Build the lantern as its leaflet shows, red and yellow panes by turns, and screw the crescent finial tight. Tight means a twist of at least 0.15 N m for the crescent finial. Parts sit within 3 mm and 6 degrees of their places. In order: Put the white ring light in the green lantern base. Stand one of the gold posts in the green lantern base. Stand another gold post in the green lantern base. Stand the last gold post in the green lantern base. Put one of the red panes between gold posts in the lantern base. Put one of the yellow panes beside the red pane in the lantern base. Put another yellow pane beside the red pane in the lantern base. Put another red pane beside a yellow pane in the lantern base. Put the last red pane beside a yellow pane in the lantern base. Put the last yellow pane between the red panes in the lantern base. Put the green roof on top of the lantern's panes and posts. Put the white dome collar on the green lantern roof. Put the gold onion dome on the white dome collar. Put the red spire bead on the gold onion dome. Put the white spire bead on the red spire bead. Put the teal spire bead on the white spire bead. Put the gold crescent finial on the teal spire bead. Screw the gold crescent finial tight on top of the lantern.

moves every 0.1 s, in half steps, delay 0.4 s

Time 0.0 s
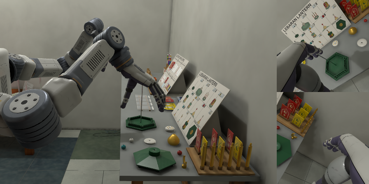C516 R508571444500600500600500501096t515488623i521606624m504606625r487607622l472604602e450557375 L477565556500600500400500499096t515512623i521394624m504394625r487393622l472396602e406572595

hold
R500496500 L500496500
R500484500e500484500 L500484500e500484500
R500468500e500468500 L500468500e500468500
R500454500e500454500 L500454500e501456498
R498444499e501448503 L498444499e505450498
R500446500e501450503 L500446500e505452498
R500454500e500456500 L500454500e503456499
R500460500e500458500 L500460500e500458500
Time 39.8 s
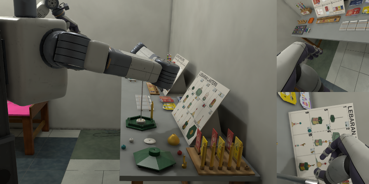C516 R538587565532589467572499570012t516528624i515566626m506543574r490540566l479539559e529552480 L408536621500600500437500422096t515512623i521394624m504394625r487393622l472396602e333543591

R563498404500468504500
R563500404500466504500
R564498403500466504500e487462373
R563498404500468504500e480456385
R563498404500468504500
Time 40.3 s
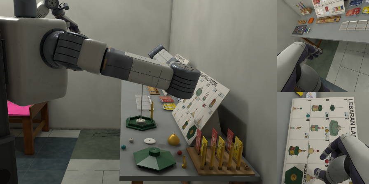C516 R555587538538590479546501589012t516528624i515566626m506543574r490540566l479539559e538550445 L408536621500600500437500422096t515512623i521394624m504394625r487393622l472396602e333544591

R563502404500466504500
R563506404502464505500
R561516403502464505500
R559524407500462504500
R556532408500460504500
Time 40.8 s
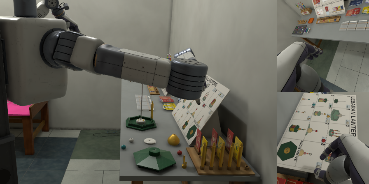C516 R571586514540591490518503598012t516528624i515566626m506543574r490540566l479539559e535541414 L408536621500600500437500422096t515512623i521394624m504394625r487393622l472396602e333543591

R554538411500460504500
R552540412501460503500
R550540416503460504500
R549538417502462505500
R543536428500466504500
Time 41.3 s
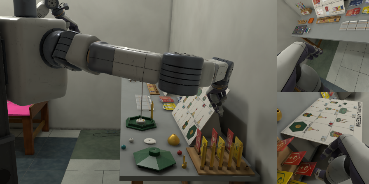C516 R586591490537593503485502599012t516528624i515566626m506543574r490540566l479539559e528535399 L408536621500600500437500422096t515512623i521394624m504394625r487393622l472396602e333543591

R531536451499476502500
R516536475500486500500
R506524489
hold
hold
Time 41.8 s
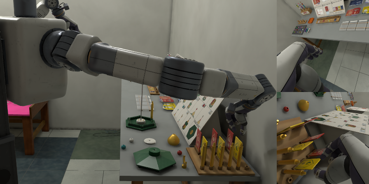C516 R598600471531594515457500590012t516528624i515566626m506543574r490540566l479539559e530539403 L408536621500600500437500422096t515512623i521394624m504394625r487393622l472396602e333543591

hold
hold
R498518499
R495534497t500501500i500498500
R496544498499500502500t500505499i501494499m500500499r500500499l500500499
R498538499t499500500i500499500m500501500l500499500
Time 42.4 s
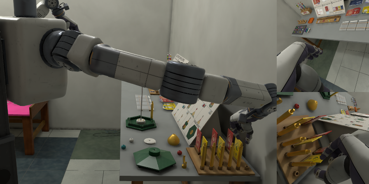C516 R601605466530594518449500586012t516528624i515566626m506543574r490540566l479539559e531542406 L408536621500600500437500422096t515512623i521394624m504394625r487393622l472396602e333543591

R500524500t499501500m500500501
Rm500500501l500500501
hold
Rt500504500i500494500
R500500500t500505500
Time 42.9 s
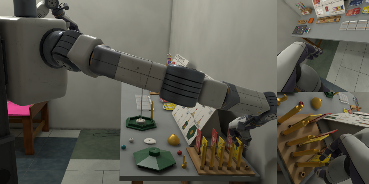C516 R600612465529594517449500586008t516530624i516562625m506543574r490540566l479539559e531544407 L408536621500600500437500422096t515512623i521394624m504394625r487393622l472396602e333543591

Ri500494500r500500501
Rt500504500i501494500
Rt500501500i500497499
Rt501505498i501493497m500500498r500500499l501500499
Rt502510497i502490496m500500497r500500497l501500497
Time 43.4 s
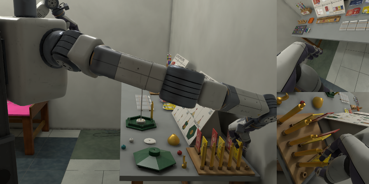C516 R600614465529594517449500586004t515532624i515560626m506544575r490540566l478539560e531545407 L408536621500600500437500422096t515512623i521394624m504394625r487393622l472396602e333543591

Rt502512496i502490496m500500497
Rm500500497r500500497l501500497
Ri501490497m500500497r500500497l501500497
R500490500m500500497
R500474500m500500497r500500497l500500498
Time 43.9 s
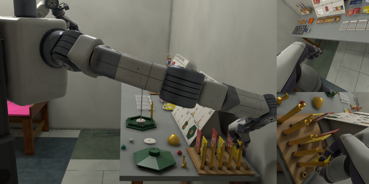C516 R600614465529594517449500586001t515533624i516556625m506544573r490540565l479539559e531545407 L408536621500600500437500422096t515512623i521394624m504394625r487393622l472396602e333543591

R496458507500502500500i502489496m500500497r499500497l500500498
R489450521500504500500
R481442540500508500500m500500497r500501497l500501498
R474430557500512500500
R469420567500514500500
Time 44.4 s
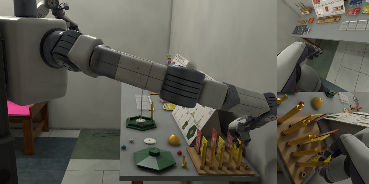C516 R600613465529594517449500586001t515534624i516557626m506544569r491540561l480539555e531544407 L408536621500600500437500422096t515512623i521394624m504394625r487393622l472396602e333543591

R464418571500514500500m500501498r499501499l500501499
R459426576501514498500
R454438582501514498500e504486502
R446454587502514501500m500500499r500502499l500501499
R438474589502512501500
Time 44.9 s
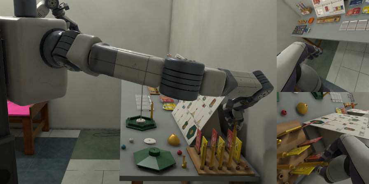C516 R595596476530594515456500590001t515534624i516556625m506544565r491541557l479540552e530538402 L408536621500600500437500422096t515512623i521394624m504394625r487393622l472396602e333543591

R433488591500512500500
R432494593500512500500
R434494594502512501500
R432496593502512501500
R432496593500512500500e521512559
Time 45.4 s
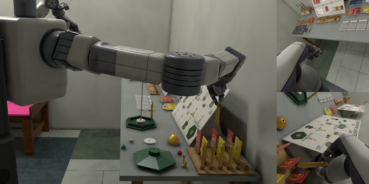C516 R583582497532594511467500594001t515534624i516556625m506545563r490543556l478542551e531536404 L408536621500600500437500422096t515512623i521394624m504394625r487393622l472396602e333543591

R432496593500512500500e521506566
R432494593500512500500e519512574
R433494591500512500500e517512582
R432494593502512501500
R432496593502512501500
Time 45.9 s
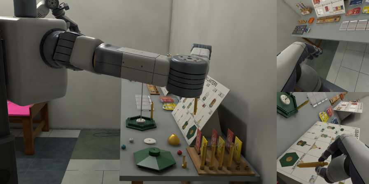C516 R565580521533594508477500597001t515534624i516556625m506545563r490543556l478542551e535539416 L408536621500600500437500422096t515512623i521394624m504394625r487393622l472396602e333543591

R432496593500512500500
R433496591500512500500
R432494593501512498500
R432494593501512498500
R433494591500512500500e478498609
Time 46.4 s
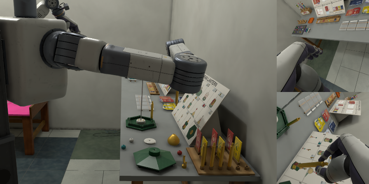C516 R548579544533594505488500599001t515534624i516556625m506545563r490543556l478542551e539542437 L408536621499600500437500422096t515512623i521394624m504394625r487393622l472396602e333544591

R432494593500512500500e470494611
R433496591501512498500e464494605
R436500586501510498500
R443512572500510500500
R453526554500510500500t503511497i501491497
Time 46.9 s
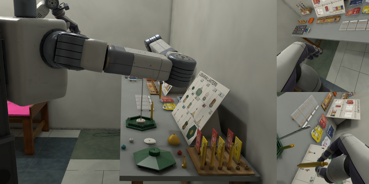C516 R531578568534594500498500600001t515534624i516556625m506545563r490543556l478542551e537544464 L408536621499600500437500422096t515512623i521394624m504394625r487393622l472396602e333544591

R463552530500508500500
R469576511503508499500
R476596498503508499500
R477602492500508500500e486544501
R482596491500506500500
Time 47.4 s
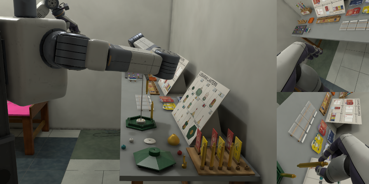C516 R516580587534594497508501600001t515534624i516556625m506545563r490543556l478542551e527544488 L408536621500600500437500422096t515512623i521394624m504394625r487393622l472396602e333544591

R488578493
R494552494500502500500
R498522499
hold
hold
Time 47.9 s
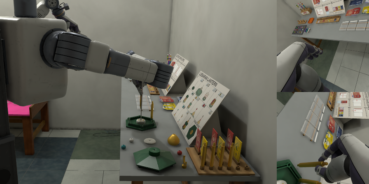C516 R509602588534594495515500599001t516534624i516557626m506545563r490543556l478542551e522555490 L408536621500600500437500422096t515512623i521394624m504394625r487393622l472396602e333543591

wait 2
R501500498
R501504498503500499500
R501510498505500498500
R501514498504500500500
R500512500
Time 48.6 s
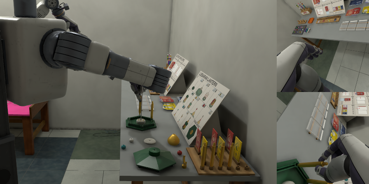C516 R509609587534594494516500599001t516534624i516557626m506545563r490543556l478542551e521559489 L408536621500600500437500422096t515512623i521394624m504394625r487393622l472396602e333543591

R502512501
R500512500
R500512500
R500510500
hold
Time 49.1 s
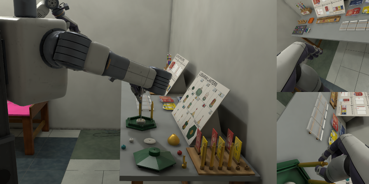C516 R509611587534594497516497599001t516534624i516557626m506545563r490543556l478542551e521560488 L408536621500600500437500422096t515512623i521394624m504394625r487393622l472396602e333543591

hold
hold
Rt501506498i501495498
Rt499500500i500499500
Rt500498500i500502500
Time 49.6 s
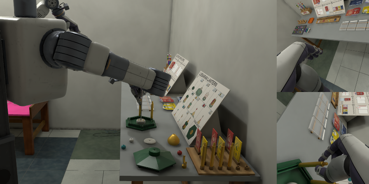C516 R509614587534594497516497599001t516534624i516557626m506545563r490543556l478542551e521562488 L408536621500600500437500422096t515512623i521394624m504394625r487393622l472396602e333543591

Rt500496500i499504500
Rt500494500i499508500m500500502r500499502l500499501
Rt500494500i499508500m500501504r500500504l501497503
Rt500498500i500505500m500500505r500499505l500499504
Ri500501500m500497506r500497505l500499503
Rm500497505r500497504l501499506
Rm500499505r500499504
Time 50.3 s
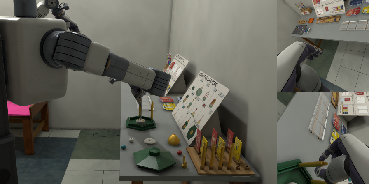C516 R509613587534594497516497599006t515531624i516560626m506545563r490543556l478542551e521562488 L408536621500600500437500422096t515512623i521394624m504394625r487393622l472396602e333543591

hold
Rr500500502
Rm500501502
Rr500500501
hold
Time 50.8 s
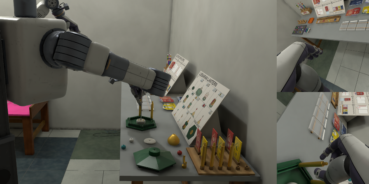C516 R509613587534594497516497599011t515528624i515566626m507542571r490540564l479539558e521562488 L408536621500600500437500422096t515512623i521394624m504394625r487393622l472396602e333543591

R500498500
R500476500
R502450501
R506426506
R511414508500502500500e511456508
R517402514501504503500e510446515
R524398515e509444514
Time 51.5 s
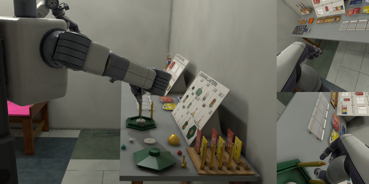C516 R509610587534594497516497599011t515528624i515565626m507544574r490540566l479539559e521561488 L408536621500600500437500422096t515512623i521394624m504394625r487393622l472396602e333543591

R528414506498504504500
R533432493
R538460471501502503500
R544478451501502503500
R557496428501504503500
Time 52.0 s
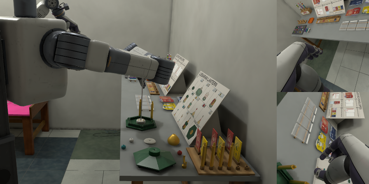C516 R512590589533594497518497598011t515528624i515565626m507544574r490540566l479539559e524550490 L408536621500600500437500422096t515512623i521394624m504394625r487393622l472396602e333543591

R562506415501504503500e542500414
R565512408499504502500
R564510405498504504500
R564512407
R565512408501502503500
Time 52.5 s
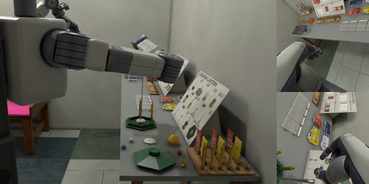C516 R525580578530595496521497598011t515528624i515565626m507544574r490540566l479539559e530546481 L408536621500600500437500422096t515512623i521394624m504394625r487393622l472396602e333543591

R566512406501504503500
R565512403498504504500
R565512403498504504500e503482397
R566512406
R565510408501502503500
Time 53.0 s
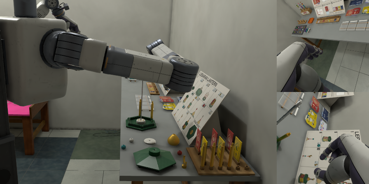C516 R541583554528596496523497597011t515528624i515565626m507544574r490540566l479539559e538547455 L408536621500600500437500422096t515512623i521394624m504394625r487393622l472396602e333544591

R565512408500504504500
R564512407
R565512405499504502500
R561516403499504502500
R557522401501504503500
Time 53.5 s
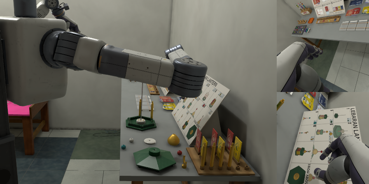C516 R558586530526596495526498597011t515528624i515565626m507544574r490540566l479539559e538544429 L408536621500600500437500422096t515512623i521394624m504394625r487393622l472396602e333543591

R553524401501502503500
R549528401500502504500
R549530401
R549530401499504502500
R548530398499504502500
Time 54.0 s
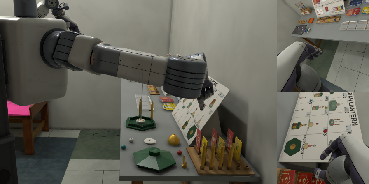C516 R573590505523597494529499596011t515528624i515565626m507544574r490540566l479539559e533539408 L408536621500600500437500422096t515512623i521394624m504394625r487393622l472396602e333543591

R546530402501504503500
R543528407
R537526422499502502500
R525530445499502502500
R515532472
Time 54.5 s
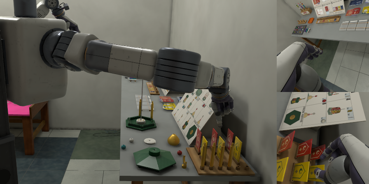C516 R586598480521598493531500595011t515528624i515565626m507544574r490540566l479539559e525532395 L408536621500600500437500422096t515512623i521394624m504394625r487393622l472396602e333543591

R507524488
hold
hold
hold
hold
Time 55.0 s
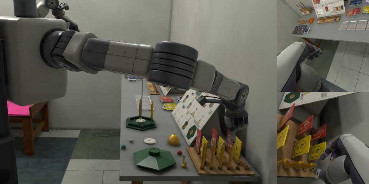C516 R592604465520598493533500594011t515528624i515565626m507544574r490540566l479539559e522530391 L408536621500600500437500422096t515512623i521394624m504394625r487393622l472396602e333543591

R498516504
R497532505i500498499
R497542505t500501500i500499499
R501538503i500499500
R500524500
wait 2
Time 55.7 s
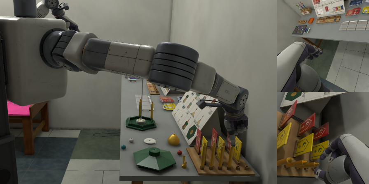C516 R592608465520598493533500594011t515528624i515565626m507544574r490540566l479539559e523531392 L408536621500600500437500422096t515512623i521394624m504394625r487393622l472396602e333543591

Rt500504500i501495500
hold
Ri500494500
Rt500504500i500494500
Ri500495500
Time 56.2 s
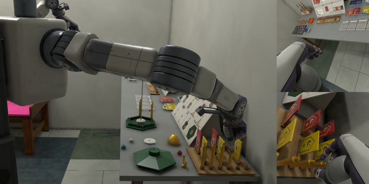C516 R592614465520598493533500594010t515529624i515564626m507544574r490540566l479539559e524532393 L408536621500600500437500422096t515512623i521394624m504394625r487393622l472396602e333543591

Rt499500500i501498499
Rt500504499i501494498m500500499r500500499
Rt501509497i502491496m500500497r500500497l500500498
Rt502512496i502489496
Rm500500497r500500497l501500497
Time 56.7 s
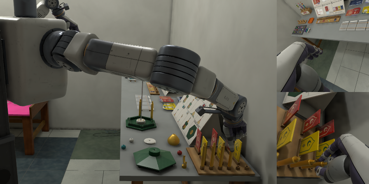C516 R592614465520598493533500594002t515533625i516558626m507544574r490540566l479539559e524532393 L408536621500600500437500422096t515512623i521394624m504394625r487393622l472396602e333543591

Rt501511497m500500497r500500497
Rm500500497l501501497
Rm500500497r500500497
hold
R500490500i501489496m500500497r500501497l500500498
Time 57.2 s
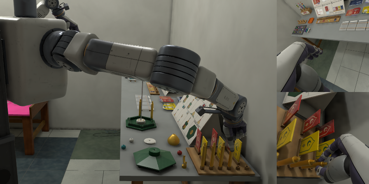C516 R592614465520598493533500594001t515534624i517556625m507544571r490540563l479539557e524532393 L408536621500600500437500422096t515512623i521394624m504394625r487393622l472396602e333543591

R500474500
R501450503t502511496m500500497r500501498l500500498
R500426504
R500408509m500500497r499501499l500501499
R500400513
